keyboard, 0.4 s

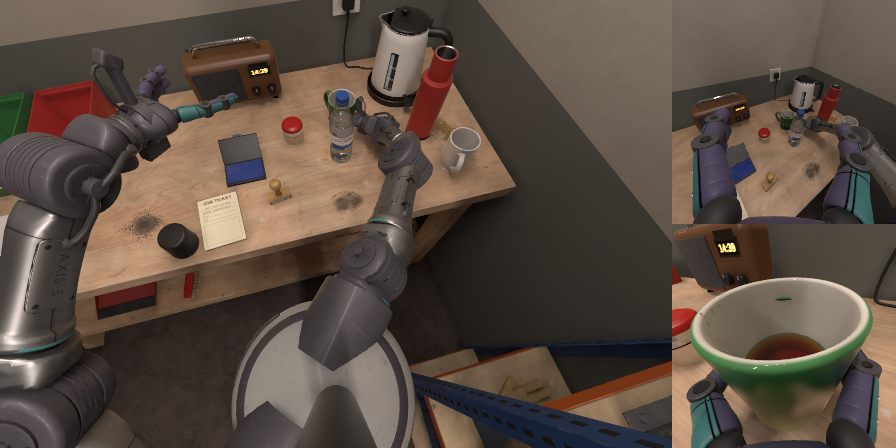R 14 629 652, -68 26 69, 71 -1 70, 70, tips 0 -40 95, 8 41 96, -8 41 97. L -171 246 292, 36 25 90, 93 0 -37, 83, tips 0 50 96, 8 -49 97, -8 -49 96. Camera 1522, 0 91 41, 100 0 0

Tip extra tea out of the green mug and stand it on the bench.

R> f4 s1 x14
